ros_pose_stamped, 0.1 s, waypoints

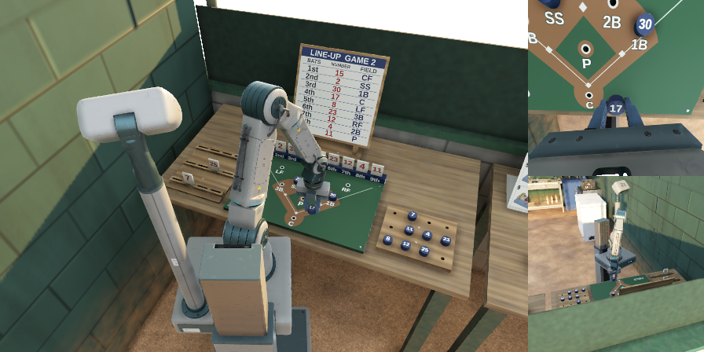R 314 -209 887, -7 1 -100, -23 -97 1, 30. Base. Camera -600 -130 1990, 70 7 -71, 4 -100 -5
pose: {position: {x: 0.3142, y: -0.2093, z: 0.8871}, orientation: {x: 0.992, y: -0.118, z: -0.034, w: 0.001}}
gripper: {position: 0.0301}
base: {forward: 0.0000, left: 0.0000, turn_left: 0.000}

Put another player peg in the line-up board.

pose: {position: {x: 0.3218, y: -0.1458, z: 0.8636}, orientation: {x: 0.992, y: -0.118, z: -0.035, w: -0.002}}
gripper: {position: 0.0000}
base: {forward: 0.0006, left: 0.0000, turn_left: 0.000}
